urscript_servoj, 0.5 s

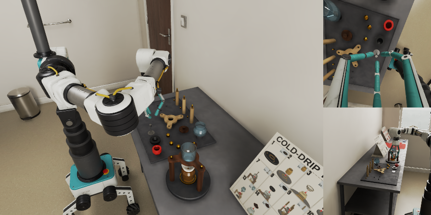R joints 100 64 -89 120 -86 94 70, 415 -230 924, 0 -1 -100, -97 24 0, 26, tips 0 -20 200, 17 10 200, -17 10 199. Torso joints 288. Base. Camera 230 -982 1497, 25 78 -57, 94 -34 -5
servoj([1.7465, 1.1226, -1.5578, 2.0933, -1.5003, 1.6417, 1.2196])
rq_move(217)
set_thumb([0.000, -0.020, 0.200])
set_index([0.017, 0.010, 0.200])
set_middle([-0.017, 0.010, 0.199])
set_torso([0.288])
set_base([0.000, 0.000, 0.0000])

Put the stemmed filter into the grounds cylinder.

servoj([1.6539, 1.0500, -1.6200, 2.1201, -1.6044, 1.5309, 1.3175])
rq_move(218)
set_index([0.016, 0.010, 0.200])
set_middle([-0.016, 0.009, 0.200])
set_base([0.000, 0.000, 0.0001])
